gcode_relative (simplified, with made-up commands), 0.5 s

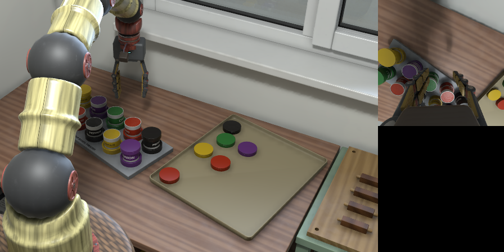R 625 471 115, -1 0 -100, 66 -75 -1, 68. Base. Camera -318 -705 1117, 57 56 -60, 71 -70 2

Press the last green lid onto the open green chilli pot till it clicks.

G91 G1 X49.5 Y-107.0 Z-14.0 A0.3 B0.0 C0.9 S67.9
